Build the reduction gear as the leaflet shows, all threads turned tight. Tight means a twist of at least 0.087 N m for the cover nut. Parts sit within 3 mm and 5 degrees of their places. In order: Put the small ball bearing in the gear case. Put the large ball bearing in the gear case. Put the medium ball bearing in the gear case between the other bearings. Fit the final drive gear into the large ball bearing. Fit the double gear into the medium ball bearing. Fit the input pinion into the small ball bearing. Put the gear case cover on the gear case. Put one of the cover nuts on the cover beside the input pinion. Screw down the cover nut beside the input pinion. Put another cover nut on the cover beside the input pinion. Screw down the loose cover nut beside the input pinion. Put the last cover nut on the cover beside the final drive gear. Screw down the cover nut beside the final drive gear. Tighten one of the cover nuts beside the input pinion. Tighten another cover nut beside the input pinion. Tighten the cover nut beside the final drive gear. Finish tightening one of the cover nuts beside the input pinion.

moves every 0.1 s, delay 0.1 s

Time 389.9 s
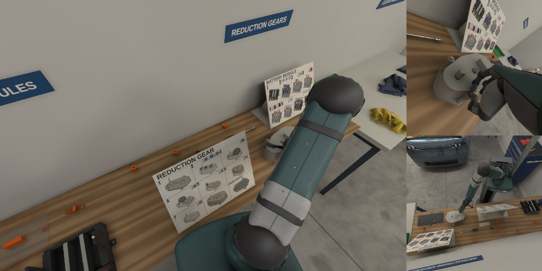C550 R598698382501600502555498583000t514536606i522555608m507544572e565565325 E483550

Ri498496498
Rt504505498
Rt503500500i499501500
Rt503499499i499504500
Rt502498499i499505500
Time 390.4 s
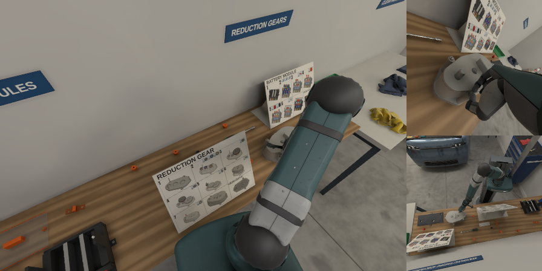C550 R598698382501600502555498583000t519535607i519555608m507544572e565565325 E483550

Rt498498499i500504500
Rt494499500i505501500
R500500500t490501500i508498500
Rt490502501i508497500
Rt494503500i504496499
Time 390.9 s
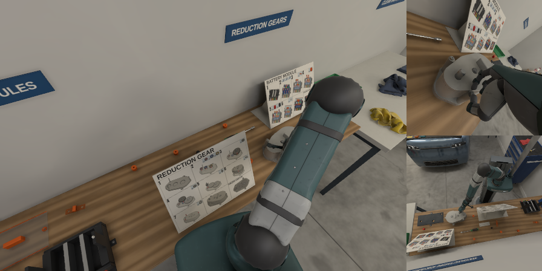C550 R598698382501600502555498583003t513534606i524559608m507544572e565565325 E483550

Rt499504500i500495499
Rt504506499i497493499
Rt505506499i496493499
Rt505503499i497496499
hold
